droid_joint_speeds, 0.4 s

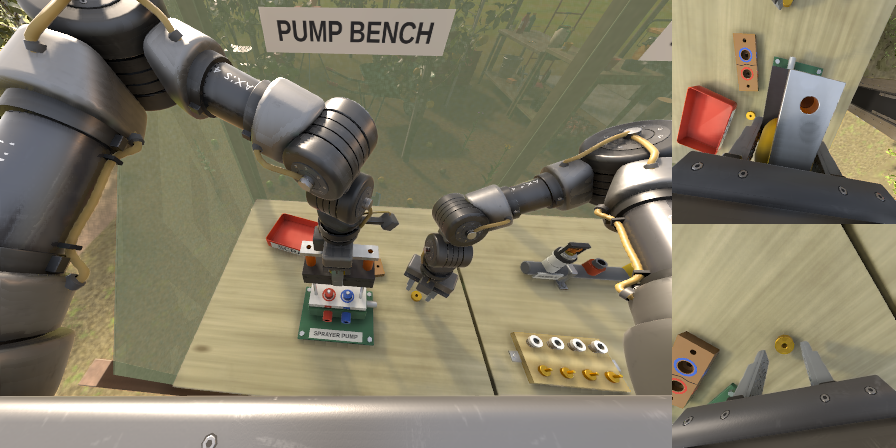R joints 94 31 -126 126 -60 -16 -147, 388 -235 45, 0 0 -100, -56 -83 0, 46. L joints 115 -3 -102 120 -66 15 118, 362 -7 231, 0 0 -100, -100 9 0, 56. Torso joints 777. Base. Head 0 50. Camera 128 0 649, 64 0 -77, 0 -100 0

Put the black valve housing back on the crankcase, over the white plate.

[0.00, 0.00, 0.00, 0.00, 0.00, 0.00, 0.00, 0.58, -0.08, -0.02, -0.06, -0.01, 0.01, -0.10, -0.01, 0.58, 0.000, 0.000, 0.000, 0.000, 0.00, 0.00]
